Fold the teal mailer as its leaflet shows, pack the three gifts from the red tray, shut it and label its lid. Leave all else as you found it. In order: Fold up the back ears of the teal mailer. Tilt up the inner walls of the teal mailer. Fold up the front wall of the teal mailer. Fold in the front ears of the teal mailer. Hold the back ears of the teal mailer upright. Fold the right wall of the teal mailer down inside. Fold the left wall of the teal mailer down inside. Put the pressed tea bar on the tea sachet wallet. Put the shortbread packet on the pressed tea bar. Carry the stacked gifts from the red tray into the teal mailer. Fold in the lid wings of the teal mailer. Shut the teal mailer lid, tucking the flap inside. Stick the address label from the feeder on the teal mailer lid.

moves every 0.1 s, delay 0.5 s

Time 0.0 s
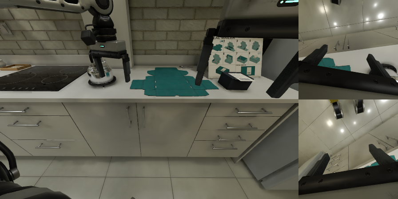C535 R538522294500600500407500538110e590480246 L464539344500600500407500538110e410485296 E522535

hold
R500499500 L500498500
R500495500e500495500 L500495500e500495500
R500489500e500489500 L500489500e500489500
R500484500e500483500 L500484500e500483500
R500480500e500480500 L500480500e500480500
R500475500e499478500 L500476500e501478500
R500474500e499478500 L500474500e501478499
R500478500e499479500 L500477500e500479500
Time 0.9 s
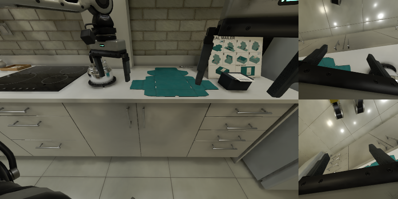C535 R538522294500600500407500538110e590481246 L464538344500600500407500538110e410485296 E522535

R500480500e500480500 L500480500e500480500
R500480500e500480500 L500480500e500480500
R500479500e500480500 L500479500e500479500
R500480500e500479500 L500480500e500479500
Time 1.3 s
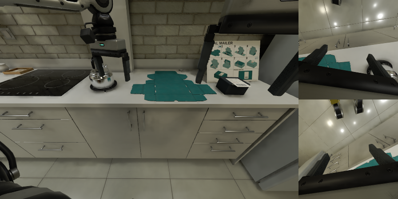C535 R538521294500600500407500538110e590481246 L464537344500600500407500538110e410485296 E522535

R500480500e500479500 L500480500e500479500
R500480500e500479500 L500480500e500480500
R500479500e500480500 L500479500e500480500
R500480500e500480500 L500481500e500480500
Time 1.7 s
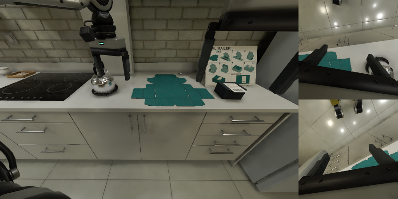C535 R538520294500600500407500538110e589481246 L464537344500600500407500538110e410485296 E522535

R500480500e500480500 L500480500e500480500
R500480500e500480500 L500480500e500480500
R500480500e500480500 L500480500e500480500
R500481500e500480500 L500481500e500480500
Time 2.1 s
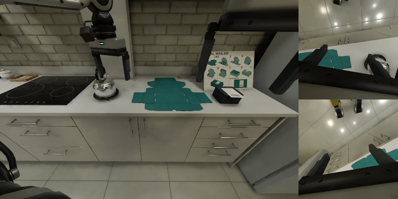C535 R538520294500600500407500538110e589481246 L464537344500600500407500538110e410485296 E522535

R500481500e500480500 L500480500e500480500
R500480500e501480500 L500480500e500480500
R500479500e501480500 L500480500e500479500
R500480500e501480500 L500481500e499479500
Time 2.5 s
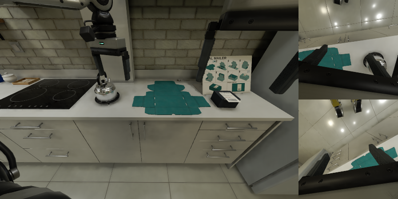C535 R538520294500600500407500538110e589481246 L464537344500600500407500538110e410485296 E522535

R500483500e501480500 L500483500e499480501
R500488500e502483500 L500487500e499483501
R500494500e501490500 L500493500e499490501
hold
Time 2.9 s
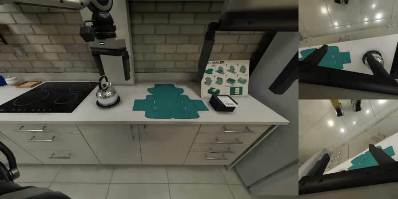C535 R537520294500600500407500538110e589481246 L464537344500600500407500538110e410485296 E522535

hold
hold
R500498500
L500499500
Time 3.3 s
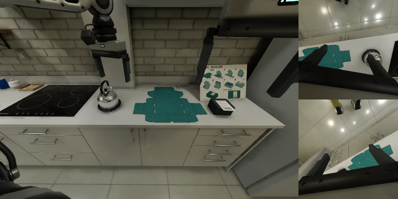C535 R537522294500600500407500538110e590481246 L464539344500600500407500538110e410485296 E522535

E506499
R500500500 E527495
E559489
E593482
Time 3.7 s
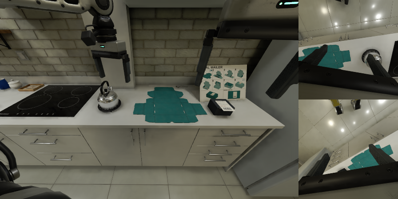C535 R538522294500600500407500538110e590480246 L464539344500600500407500538110e410485296 E522535

E619477
E631475
E626476
E605480
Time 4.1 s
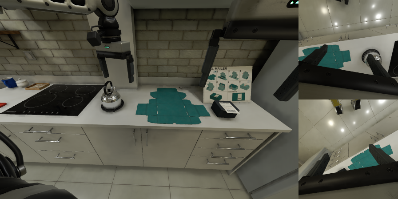C534 R541522291500600500410500543110e591480241 L471539345500600500410500543110e414485301 E525535

E571486
hold
hold
hold
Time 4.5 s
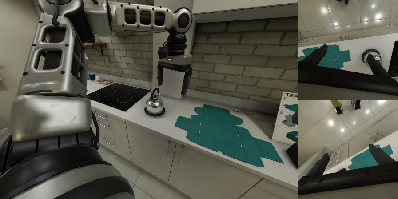C529 R565524263500600500441500580110e585482194 L529541344500600500441500580110e457487331 E553529

hold
hold
hold
R501502500500502500460 L500499505501499499460
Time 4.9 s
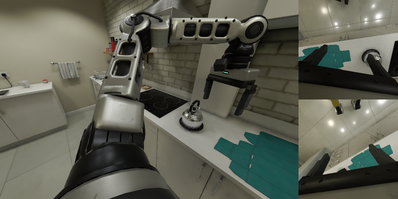C525 R572526240500600500468500595110e571483169 L562542329500600500468500595110e490488338 E571526

R508511499503512502460 L501496530508496492460
R515522498505523504468 L502492558516492484468
R517527497506528505500 L501490572520489480500
R516527497506529505500e504509483 L500488574521489480500
R516526497506530505500e502508483 L497486573522492480500
